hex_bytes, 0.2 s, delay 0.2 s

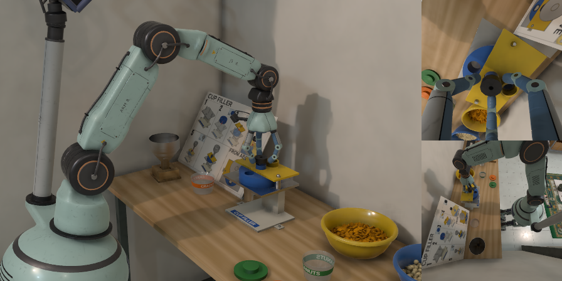R 151 624 1554, 1 100 -3, 84 1 55, 45, tips 0 -31 146, 26 16 147, -27 15 146. Base. Camera 1584, 0 34 94, 100 1 0

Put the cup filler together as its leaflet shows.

7FD7FD80281180C2E8AEE800800800800800800800800800800800800
